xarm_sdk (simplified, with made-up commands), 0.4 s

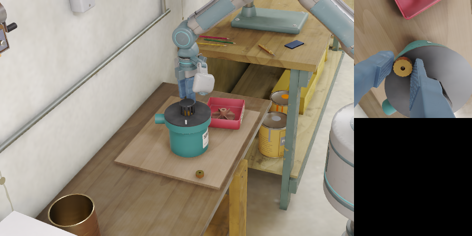R 639 98 171, -1 0 -100, -86 51 0, 31. Base. Camera -58 1294 1017, 45 -70 -55, -86 -50 -6
arm.set_servo_cartesian([639.1, 98.2, 170.9, 179.7, -0.2, -120.8])
arm.set_gripper_position(291)
base.move(0.0, 0.0, 0.0)

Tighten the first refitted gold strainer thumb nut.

arm.set_servo_cartesian([637.8, 86.0, 171.1, 179.7, 0.0, -71.3])
